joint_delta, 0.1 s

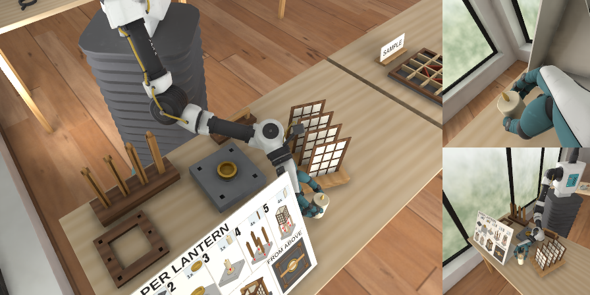R joints 16 20 68 -44 -50 148, 560 -524 85, 82 -23 -52, -27 -96 0, 35, tips 15 21 124, 24 71 126, 6 72 125, -10 40 60, -21 40 54. Torso joints 367. Base. Camera 378 -943 833, -10 61 -79, 99 12 -3

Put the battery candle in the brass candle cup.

R404488656506421484485t501514497i499492499m499493498r500501497l500501498 B500500500
